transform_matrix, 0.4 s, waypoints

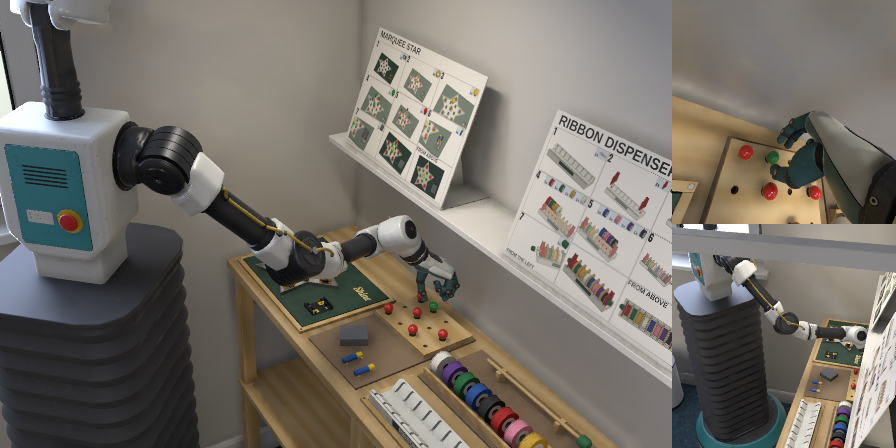R 423 -656 65, -1 -1 -100, 42 -91 1, 32, tips 15 23 125, 24 70 125, 6 70 125, -10 40 66, -21 39 59. Base. Camera -1188 -743 1160, 85 18 -49, 21 -98 1
matrix: 0.907 0.421 -0.010 0.423 0.421 -0.907 -0.014 -0.656 -0.015 0.009 -1.000 0.065; gripper: 0.032; thumb: 0.015 0.023 0.125; index: 0.024 0.070 0.125; middle: 0.006 0.070 0.125; ring: -0.010 0.040 0.066; little: -0.021 0.039 0.059
base: 0.000 0.000 0.000

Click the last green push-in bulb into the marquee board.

matrix: 0.907 0.421 -0.004 0.422 0.421 -0.907 -0.003 -0.655 -0.005 0.001 -1.000 0.043; middle: 0.006 0.071 0.125; ring: -0.010 0.040 0.065
